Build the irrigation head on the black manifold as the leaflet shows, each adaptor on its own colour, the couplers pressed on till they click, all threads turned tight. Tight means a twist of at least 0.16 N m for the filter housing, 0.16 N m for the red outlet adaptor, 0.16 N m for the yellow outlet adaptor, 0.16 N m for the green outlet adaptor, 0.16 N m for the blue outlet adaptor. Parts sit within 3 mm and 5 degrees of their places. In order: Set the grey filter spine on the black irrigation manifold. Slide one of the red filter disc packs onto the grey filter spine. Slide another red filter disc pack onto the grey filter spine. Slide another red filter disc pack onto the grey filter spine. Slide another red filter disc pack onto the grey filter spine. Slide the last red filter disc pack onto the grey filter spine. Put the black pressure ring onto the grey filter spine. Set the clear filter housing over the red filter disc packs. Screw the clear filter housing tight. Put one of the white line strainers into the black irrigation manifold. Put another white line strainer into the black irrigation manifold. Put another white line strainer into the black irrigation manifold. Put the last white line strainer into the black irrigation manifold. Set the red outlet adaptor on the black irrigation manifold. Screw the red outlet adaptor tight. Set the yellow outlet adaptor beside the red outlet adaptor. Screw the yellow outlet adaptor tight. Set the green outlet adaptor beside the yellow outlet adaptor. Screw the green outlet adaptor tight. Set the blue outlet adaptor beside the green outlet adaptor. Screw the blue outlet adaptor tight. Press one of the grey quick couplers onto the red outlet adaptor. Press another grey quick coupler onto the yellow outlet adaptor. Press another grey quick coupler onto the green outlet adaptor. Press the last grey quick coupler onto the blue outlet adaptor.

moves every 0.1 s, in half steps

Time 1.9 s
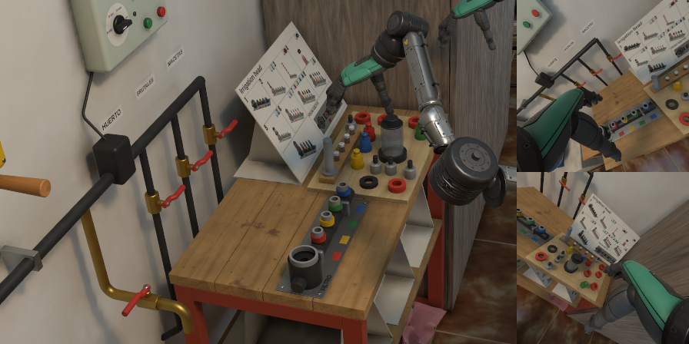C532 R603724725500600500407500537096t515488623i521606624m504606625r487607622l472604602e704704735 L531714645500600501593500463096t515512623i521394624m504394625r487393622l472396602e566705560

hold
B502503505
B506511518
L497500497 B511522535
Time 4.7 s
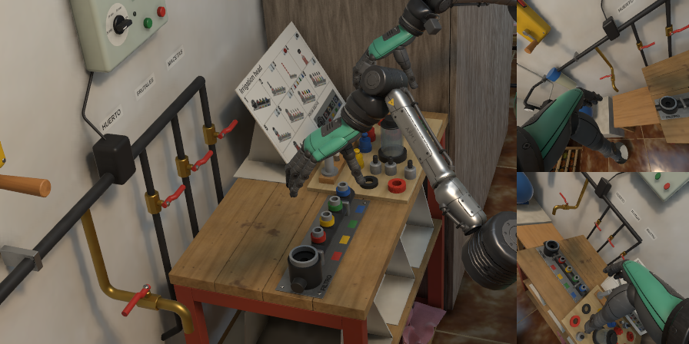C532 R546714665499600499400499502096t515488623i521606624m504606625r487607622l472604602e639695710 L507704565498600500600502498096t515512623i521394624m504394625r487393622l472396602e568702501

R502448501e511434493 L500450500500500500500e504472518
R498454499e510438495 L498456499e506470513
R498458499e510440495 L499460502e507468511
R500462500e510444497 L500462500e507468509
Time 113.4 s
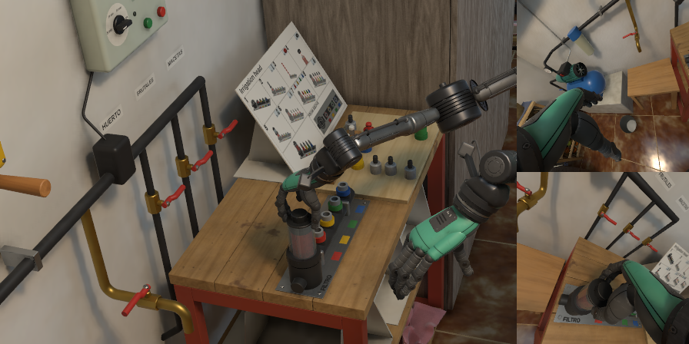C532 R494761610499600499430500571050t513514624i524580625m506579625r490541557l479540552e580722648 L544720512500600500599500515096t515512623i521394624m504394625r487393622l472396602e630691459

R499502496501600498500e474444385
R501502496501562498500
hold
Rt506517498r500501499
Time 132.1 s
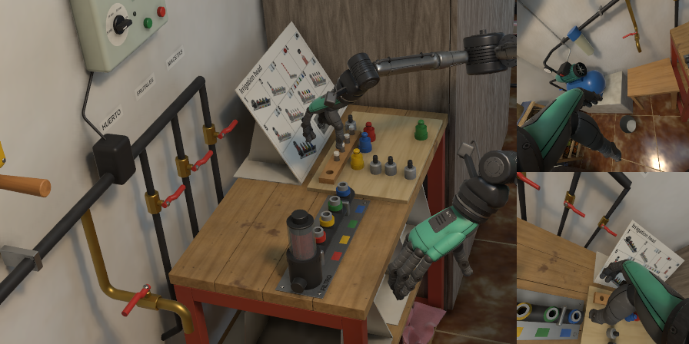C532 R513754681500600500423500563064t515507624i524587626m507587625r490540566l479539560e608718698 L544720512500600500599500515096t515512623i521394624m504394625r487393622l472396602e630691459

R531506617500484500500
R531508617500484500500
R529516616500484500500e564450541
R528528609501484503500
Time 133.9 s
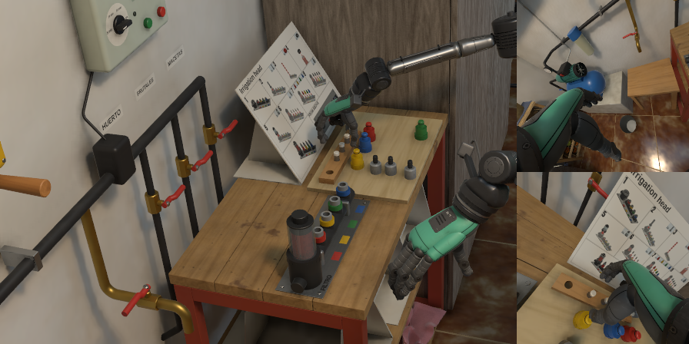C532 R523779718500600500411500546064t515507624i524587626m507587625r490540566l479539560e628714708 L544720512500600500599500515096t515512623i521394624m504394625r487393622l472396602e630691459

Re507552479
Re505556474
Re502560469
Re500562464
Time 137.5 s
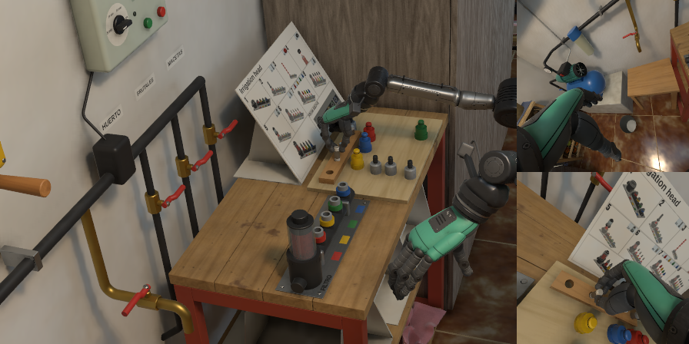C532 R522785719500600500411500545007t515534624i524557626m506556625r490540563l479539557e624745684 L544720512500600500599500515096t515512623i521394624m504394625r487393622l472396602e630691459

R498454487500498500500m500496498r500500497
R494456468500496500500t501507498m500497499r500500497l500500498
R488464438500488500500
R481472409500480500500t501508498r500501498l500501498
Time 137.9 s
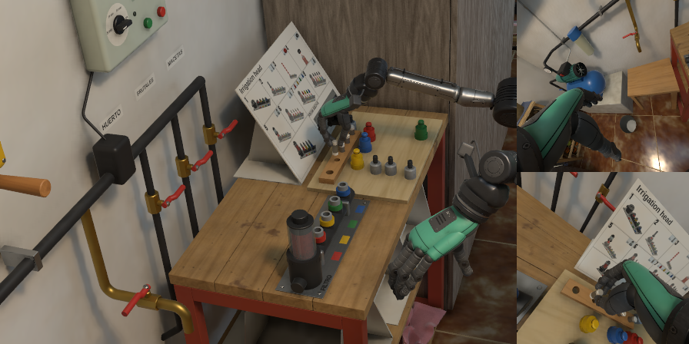C532 R520776710500600500408500540007t515534624i524557626m506555625r490540560l479539555e623744685 L544720512500600500599500515096t515512623i521394624m504394625r487393622l472396602e630691459

R478478388501476498500i499494498
R476484379501474498500t501509497r500501498
R475486377500474500500m500497498r500501498l500501499
R475486377500474500500l500501498
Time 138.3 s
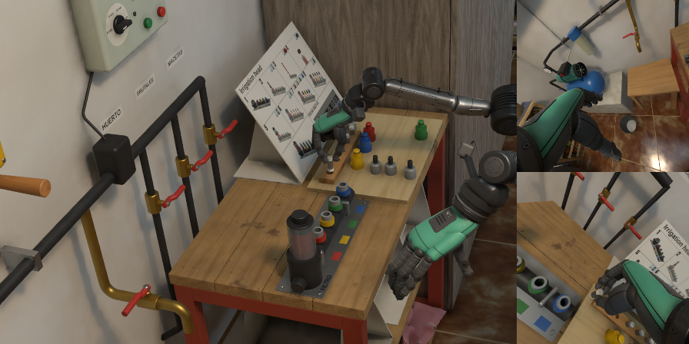C532 R515772685500600501403500523006t515535624i524557626m506555625r490541558l478541553e620746680 L544720512500600500599500515096t515512623i521394624m504394625r487393622l472396602e630691459

R474486379500474500500i498493498
R474486379498474499500r499501499l500501499
R475486377498474499500t501508498i499494498m500497499
R475486377500474500500t501507498m500498499
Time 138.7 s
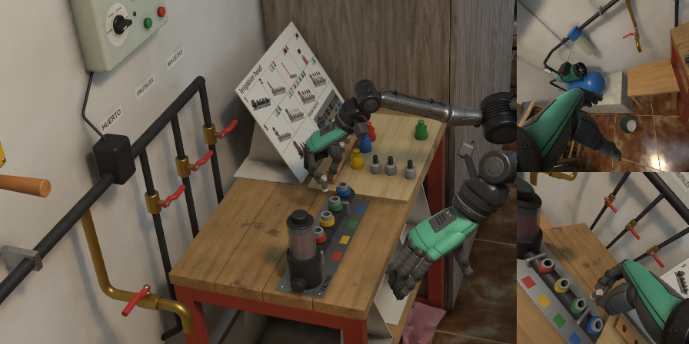C532 R510770663501600500400501507006t515534624i524557626m506555625r490542557l478542551e613747673 L544720512500600500599500515096t515512623i521394624m504394625r487393622l472396602e630691459

R474488379499474502500r500500501l501500501
R475490383499476502500
R481496398498478499500i498495498
R484504418498482499500
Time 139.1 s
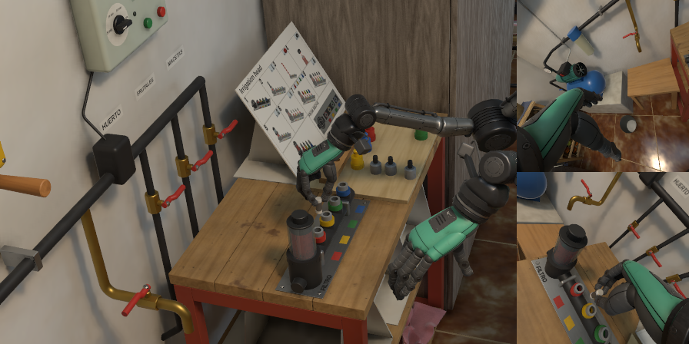C532 R505769637501600500401501488007t514534624i524556626m506555625r490542558l478542552e605746664 L544720512500600500599500515096t515512623i521394624m504394625r487393622l472396602e630691459

R490514450t502508498
R495520477499496502500
R500516494
R501506498
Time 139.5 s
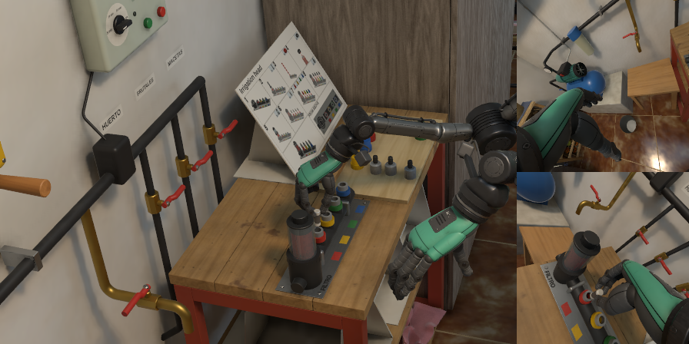C532 R504772632500600500401500485007t515534624i524557626m506555625r490542558l478542552e604747661 L544720512500600500599500515096t515512623i521394624m504394625r487393622l472396602e630691459

hold
hold
R496504499495500496500t501509498i499494498m500497499r500501499l500500499
R494510500492500493500
R496514501494500494500
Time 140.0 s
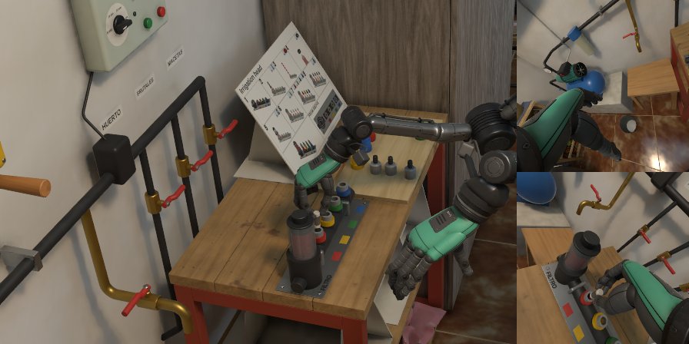C532 R503773632502600497401502485006t515534624i524557626m507555625r490543557l478542552e603746661 L544720512500600500599500515096t515512623i521394624m504394625r487393622l472396602e630691459

R498516499r500500499
R500520500
R500524500
R500522500
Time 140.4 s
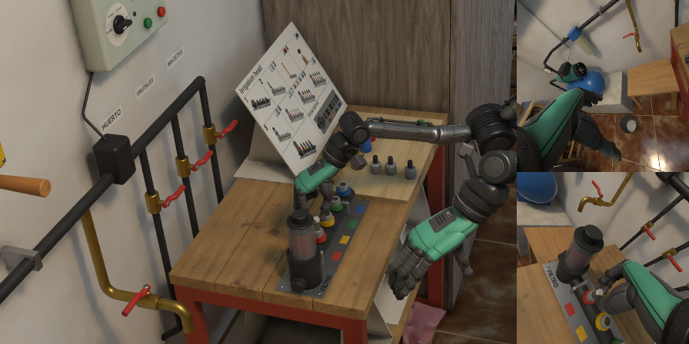C532 R503777632504600496401503485006t515534624i524557626m507555625r490543556l478542551e603747660 L544720512500600500599500515096t515512623i521394624m504394625r487393622l472396602e630691459

R500518500
R500512500
R501510498
hold
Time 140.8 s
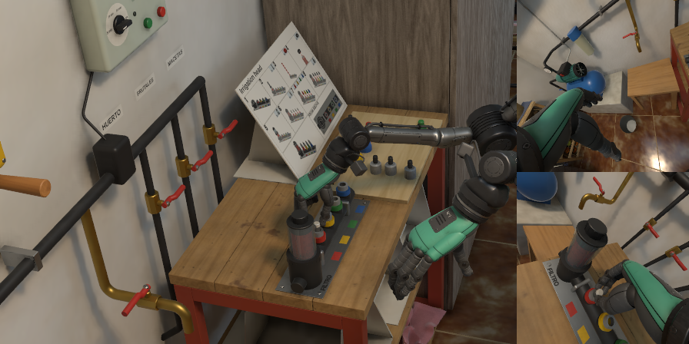C532 R503780632504600496401503485006t515534624i524557626m507555625r490543556l478542551e604747660 L544720512500600500599500515096t515512623i521394624m504394625r487393622l472396602e630691459

hold
Rt502507498m499498499
Rr500500501l501500501
Rt502505499i499496499l500500501
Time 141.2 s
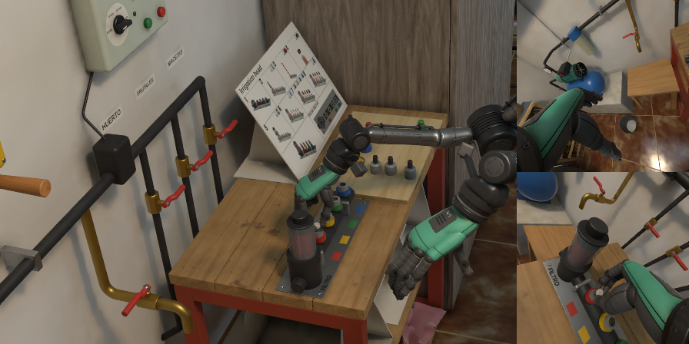C532 R503780631504600496401503485007t515534624i524557626m506555625r490543557l478542552e604747660 L544720512500600500599500515096t515512623i521394624m504394625r487393622l472396602e630691459

R500498500t500502500i500499500m501499500
R500496500t500499500i500501500m501501500r500500499l500500499
Rt500499500m501502500l500500499
R499496502t500498500i500502500m500502500
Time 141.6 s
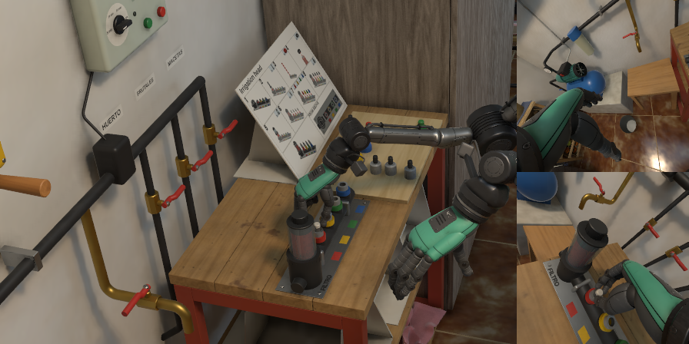C532 R503780631504600496401503485010t515533625i524558626m507557625r490543556l478542551e604747660 L544720512500600500599500515096t515512623i521394624m504394625r487393622l472396602e630691459

R501484504t500498500i500502500m500503500
R503472510t500495500i500507500m500507500r500500501l500500501
R510466533500506500500m500508500r500499504
R517472565500512500500t500497499i499505499l501498505
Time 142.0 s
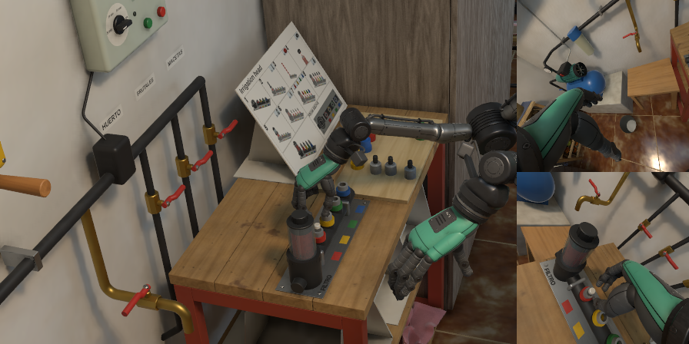C532 R504775634503600496401503486020t515529625i524564626m507563625r490542558l478542552e604747662 L544721512500600500599500515096t515512623i521394624m504394625r487393622l472396602e630691459

R525484598500520500500r500498507l501499503
R529494616502524501500r500499505l501498505
R531500625502526501500r500499505l501499504
R530502627502526501500t500501500r500500502
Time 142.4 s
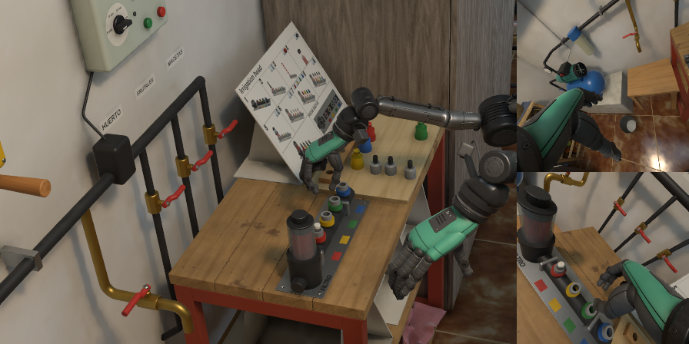C532 R510773660502600496400502504023t515528624i523566625m507566625r490540565l479539558e612748671 L544720512500600500599500515096t515512623i521394624m504394625r487393622l472396602e630691459

R530504627503528499500l500500502
R532504628503528499500
R532506628502528501500
R532506628502526501500
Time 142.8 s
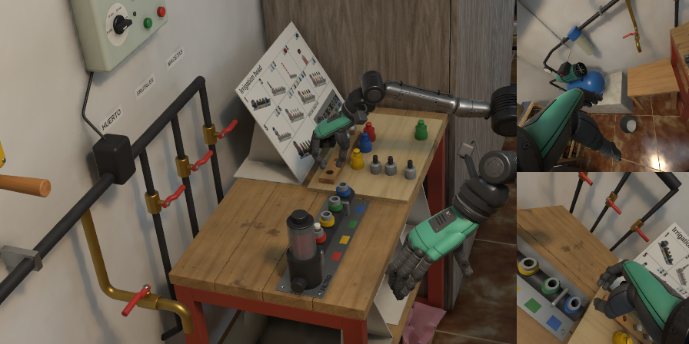C532 R516774686501600497403501524022t515529624i523566625m507566625r490540566l479539559e620747679 L544720512500600500599500515096t515512623i521394624m504394625r487393622l472396602e630691459

R530504627502526501500
R530502627502526501500
R530506627503526499500
R529506622504526499500
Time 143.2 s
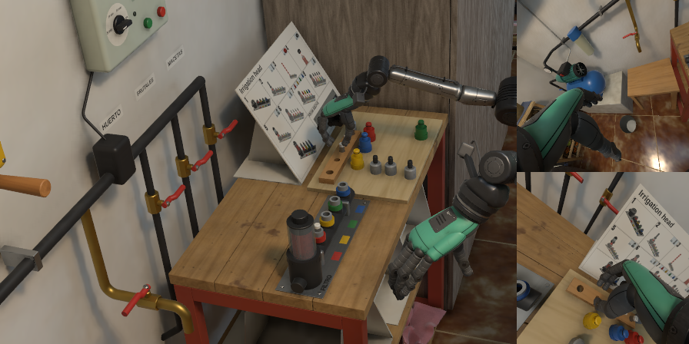C532 R523775713501600498409501541022t515529624i523566625m507566625r490540566l479539559e624744685 L544720512500600500599500515096t515512623i521394624m504394625r487393622l472396602e630691459

R526510607504524501500
R522512584502520501500
R515516554502512501500
R507518528502506501500
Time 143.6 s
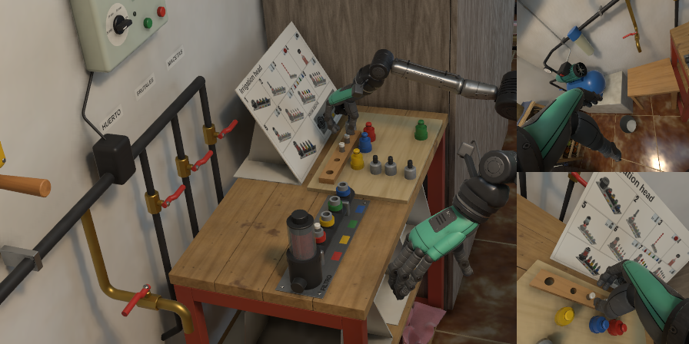C532 R526777727500600500414500552022t515529624i523566625m507566625r490540566l479539559e626742688 L544720512500600500599500515096t515512623i521394624m504394625r487393622l472396602e630691459

R503516510
hold
R500500500
hold
R500500500
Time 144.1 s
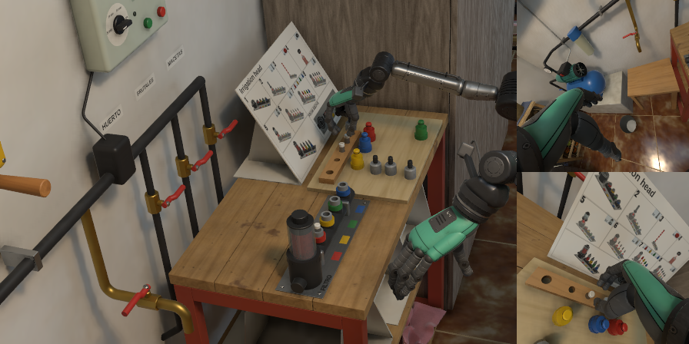C532 R527779729500600500415500552022t515529624i523566625m507566625r490540566l479539559e626742688 L544720512500600500599500515096t515512623i521394624m504394625r487393622l472396602e630691459

R498512499
R496524501
R496534501
R498536499
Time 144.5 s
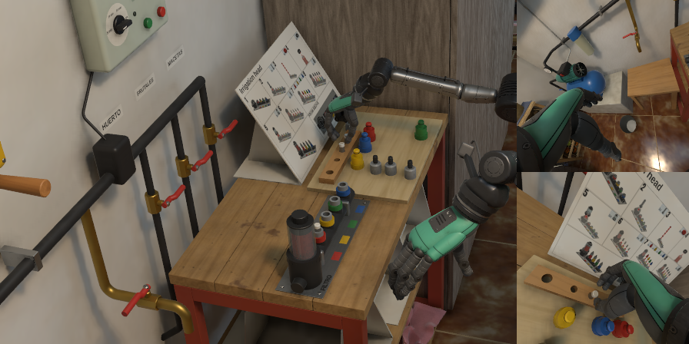C532 R526785729500600500415500552022t515529624i523566625m507566625r490540566l479539559e625743687 L544720512500600500599500515096t515512623i521394624m504394625r487393622l472396602e630691459

R500530500
R500518500
R500508500
hold
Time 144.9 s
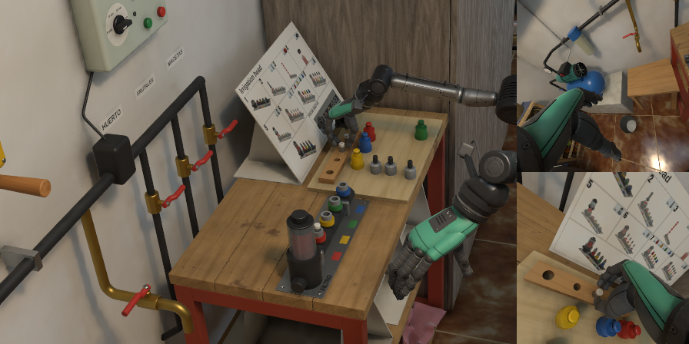C532 R526788729500600500415500552022t515529624i523566625m507566625r490540566l479539559e625744686 L544720512500600500599500515096t515512623i521394624m504394625r487393622l472396602e630691459

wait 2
R500500500t500503500i500496500m500495500
R500502500
Rt500503500i500496500m500495500
Rt500503500i500496500m500495500
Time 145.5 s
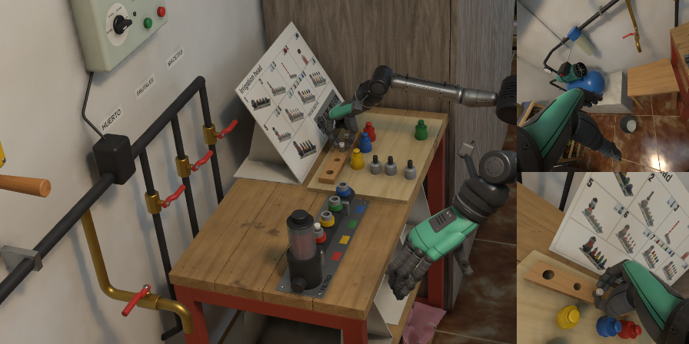C532 R526789729500600500415500552015t515531624i523562625m507561625r490540566l479539559e625744686 L544720512500600500599500515096t515512623i521394624m504394625r487393622l472396602e630691459

Ri500496500m500495500
Rt500503500i500496500m500495500
Rt500503500i500496500m500495500
R500498500t500499500m499499500
